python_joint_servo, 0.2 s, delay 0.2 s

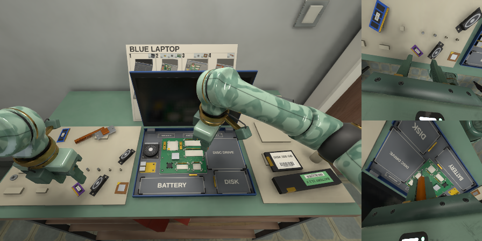R joints 71 25 -66 110 123 -139 -107, 424 -83 104, 1 1 -100, -84 54 0, 16. L joints 105 74 -112 136 108 -93 88, 333 296 82, 0 0 -100, -5 -100 0, 47. Torso joints 323. Base. Head -1 47. Camera 151 -1 509, 68 -1 -73, -1 -100 0
right.servo_j([1.232, 0.428, -1.154, 1.925, 2.145, -2.422, -1.867])
right.gripper.move(0.016)
left.servo_j([1.828, 1.291, -1.963, 2.381, 1.882, -1.620, 1.535])
left.gripper.move(0.047)
torso.move(0.323)
base.move(0.000, 0.000, 0.000)
head.move(-0.014, 0.825)

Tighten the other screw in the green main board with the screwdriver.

right.servo_j([1.255, 0.444, -1.202, 1.927, 2.094, -2.340, -1.810])
right.gripper.move(0.013)
left.servo_j([1.832, 1.291, -1.961, 2.381, 1.888, -1.624, 1.536])
torso.move(0.322)
head.move(-0.016, 0.826)
